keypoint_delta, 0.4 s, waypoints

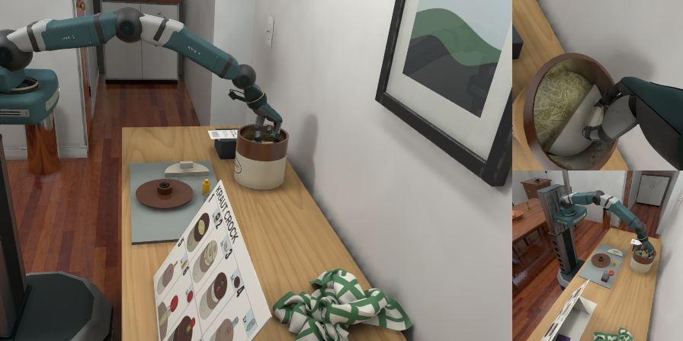R 90 628 1416, 0 96 -26, 89 12 44, 25, tips 14 18 124, 15 72 125, 6 45 63. Base. Camera 775, 4 46 89, 100 -8 0

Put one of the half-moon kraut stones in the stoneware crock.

R504497485494506535471502512t500514497i502486497m500500500 B500500500
